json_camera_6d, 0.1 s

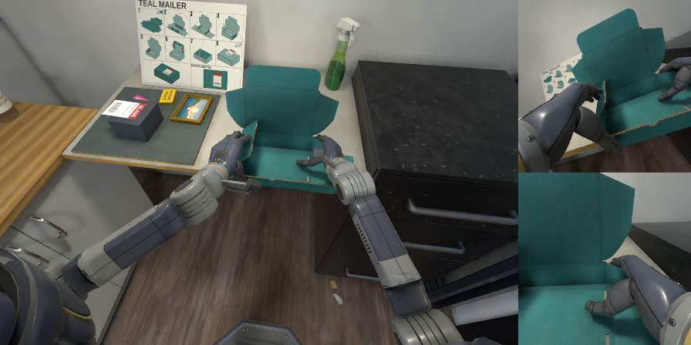R 150 -59 753, -49 6 87, 46 -83 31, 66, tips 28 7 124, 21 88 125, 4 87 125, -12 83 122, -27 87 110. L -36 -32 657, 32 14 94, -2 99 -14, 96, tips 15 12 123, 20 -112 122, 4 -105 125, -13 -105 122, -28 -104 102. Base. Head 8 52. Camera 1476, 0 -62 -79
{"right": {"position": [0.150, -0.059, 0.753], "rotation": [-0.740, -0.550, -0.387, 0.456, -0.833, 0.313], "gripper": 0.066, "thumb": [0.028, 0.007, 0.124], "index": [0.021, 0.088, 0.125], "middle": [0.004, 0.087, 0.125], "ring": [-0.012, 0.083, 0.122], "little": [-0.027, 0.087, 0.110]}, "left": {"position": [-0.036, -0.032, 0.657], "rotation": [0.947, -0.022, -0.320, -0.024, 0.990, -0.140], "gripper": 0.096, "thumb": [0.015, 0.012, 0.123], "index": [0.020, -0.112, 0.122], "middle": [0.004, -0.105, 0.125], "ring": [-0.013, -0.105, 0.122], "little": [-0.028, -0.104, 0.102]}, "base": [0.000, 0.000, 0.000], "head": [0.139, 0.906]}

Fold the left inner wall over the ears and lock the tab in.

{"right": {"position": [0.152, -0.053, 0.761], "rotation": [-0.752, -0.544, -0.373, 0.454, -0.837, 0.306], "gripper": 0.067, "thumb": [0.015, 0.006, 0.125], "index": [0.021, 0.088, 0.125], "middle": [0.004, 0.087, 0.125], "ring": [-0.013, 0.083, 0.122], "little": [-0.028, 0.090, 0.108]}, "left": {"position": [-0.036, -0.033, 0.658], "rotation": [0.952, -0.022, -0.304, -0.013, 0.993, -0.115], "gripper": 0.094, "thumb": [0.015, 0.009, 0.124], "index": [0.021, -0.103, 0.126], "middle": [0.004, -0.100, 0.125], "ring": [-0.013, -0.100, 0.122], "little": [-0.028, -0.102, 0.103]}, "base": [0.000, 0.000, 0.000], "head": [0.137, 0.906]}
